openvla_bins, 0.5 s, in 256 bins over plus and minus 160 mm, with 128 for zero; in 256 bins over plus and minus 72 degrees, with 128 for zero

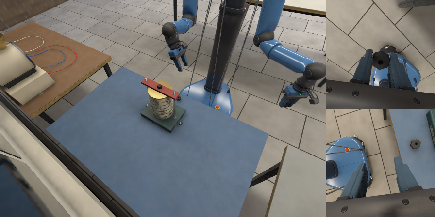R 121 -254 957, 41 74 53, -64 65 -41, 50. L 657 -24 844, 8 59 81, -100 2 8, 31. Base. Camera 800, -8 -58 -81

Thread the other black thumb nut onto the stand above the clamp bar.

116 184 128 130 72 85 135 128 128 128 128 128 128 0 128 128 128
